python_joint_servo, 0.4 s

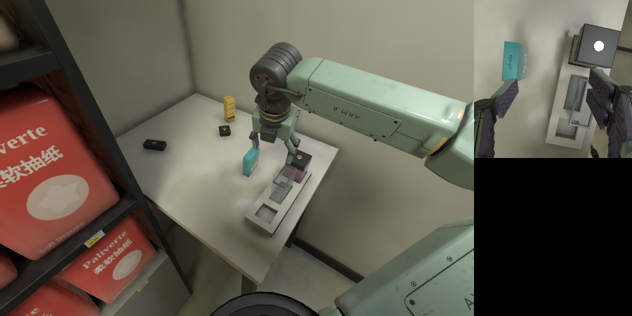R joints 54 108 -73 122 -82 91 77, 667 67 145, 29 -3 -96, -11 -99 0, 84. Torso joints 618. Base. Head 18 45. Camera 234 26 531, 68 22 -70, 31 -95 0
arm.servo_j([0.943, 1.893, -1.272, 2.126, -1.427, 1.580, 1.346])
arm.gripper.move(0.084)
torso.move(0.618)
base.move(0.000, 0.000, 0.000)
head.move(0.318, 0.777)

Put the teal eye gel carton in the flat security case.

arm.servo_j([0.783, 1.976, -1.397, 1.965, -1.340, 1.637, 1.902])
head.move(0.319, 0.776)
